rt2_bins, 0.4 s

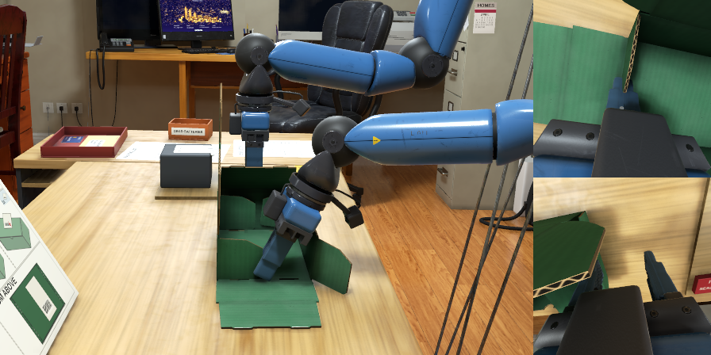R 493 -162 95, 1 0 -100, 1 -100 0, 60. L 484 116 20, 46 1 -89, 2 -100 0, 2. Base. Camera 543 1071 421, -6 -96 -26, -100 6 2

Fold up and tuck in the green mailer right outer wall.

0 134 161 121 129 80 128 93 128 128 128 128 128 128 255 128 128 128
